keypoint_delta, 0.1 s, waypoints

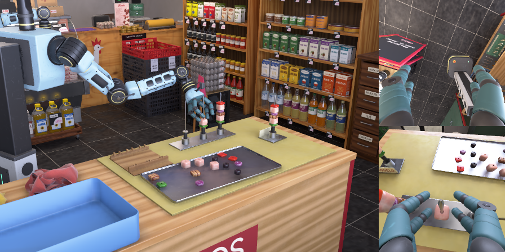R 69 626 1851, 48 74 -48, -71 0 -71, 42, tips 19 -29 131, 19 29 131, -19 27 131, -19 -27 130. L -755 448 2341, 0 100 0, 84 0 -55, 112, tips 19 66 131, 19 -66 131, -19 -66 131, -19 66 131. Base. Camera 751, 0 34 94, 100 0 0

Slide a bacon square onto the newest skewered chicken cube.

R501425501502499502496498495t500500500i500500500m500500499r500499500 L500500500500500499500500499 B500500500
